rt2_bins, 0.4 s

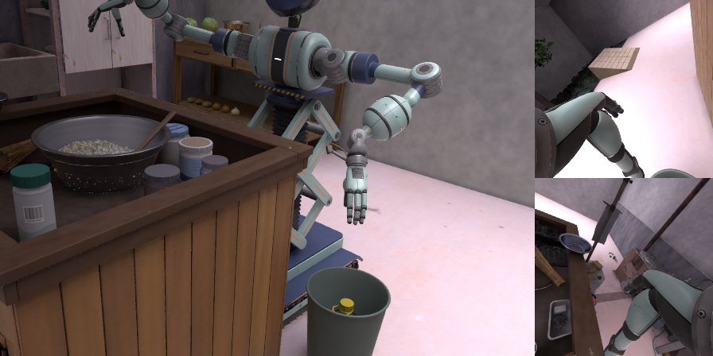R 520 -537 1116, 7 -7 -100, 77 -63 10, 96, tips 15 -12 123, 21 106 124, 4 106 125, -13 107 122. L 405 566 724, 1 1 -100, -74 -67 -2, 96, tips 15 11 123, 21 -105 124, 4 -105 125, -13 -106 122. Camera 1593 1251 1386, -70 -60 -39, -67 74 7

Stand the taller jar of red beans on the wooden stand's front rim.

0 128 128 128 128 128 128 0 128 128 128 128 128 128 128 128 128 128 128 128 154 126 206 128 127 103 0 128 128 128 128 128 128 128 128 128 128 128 128
